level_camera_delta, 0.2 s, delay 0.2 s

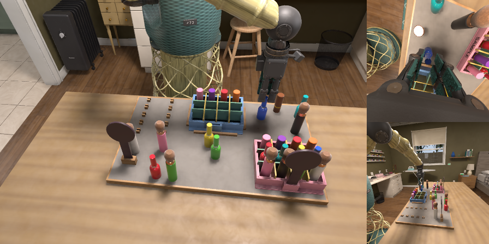R 240 552 640, 0 100 -1, -14 -1 -99, 27. Camera 679, -3 72 69, 100 5 0

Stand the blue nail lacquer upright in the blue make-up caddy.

R500518499501499499500
